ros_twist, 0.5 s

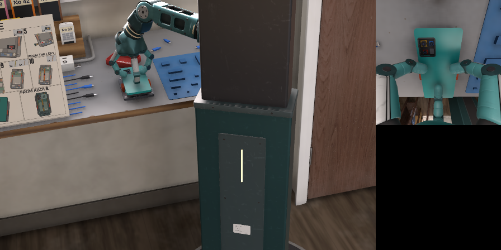R 195 411 35, 0 0 -100, -3 -100 0, 47, tips 0 -32 137, 28 16 137, -28 16 138. Base. Camera -1395 -237 979, 80 24 -55, 26 -96 -5

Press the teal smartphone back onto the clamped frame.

twist: {linear: {x: -0.020, y: -0.097, z: 0.102}, angular: {x: -0.01, y: 0.00, z: -0.08}}
gripper: {position: 0.083}
thumb: {thumb_x: 0.000, thumb_y: -0.030, thumb_z: 0.025}
index: {index_x: 0.025, index_y: 0.014, index_z: 0.022}
middle: {middle_x: -0.023, middle_y: 0.013, middle_z: 0.023}
cmd_vel: {linear: {x: 0.000, y: 0.000}, angular: {z: 0.000}}
